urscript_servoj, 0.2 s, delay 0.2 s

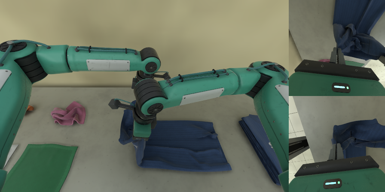R joints 86 21 -87 129 84 -83 18, 363 28 1037, 0 20 -98, 100 1 0, 3. L joints 96 16 -97 98 93 -95 -9, 536 24 1035, -1 20 -98, -100 1 1, 3. Torso joints 685. Base. Head 0 46. Camera 137 0 1477, 69 0 -72, 0 -100 0
servoj([1.5036, 0.3600, -1.5172, 2.2431, 1.4720, -1.4406, 0.3061]) # right
rq_move(248) # right
servoj([1.6726, 0.2849, -1.6990, 1.7167, 1.6270, -1.6561, -0.1565]) # left
rq_move(247) # left
set_torso([0.685])
set_base([0.000, 0.000, 0.0000])
set_head([-0.0016, 0.7989])

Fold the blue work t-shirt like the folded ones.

servoj([1.5358, 0.5066, -1.4440, 2.3267, 1.5610, -1.4465, 0.2449]) # right
rq_move(247) # right
servoj([1.7233, 0.1593, -1.6822, 1.6113, 1.6936, -1.7097, -0.1410]) # left
rq_move(249) # left
set_torso([0.683])
set_base([0.000, 0.000, 0.0003])
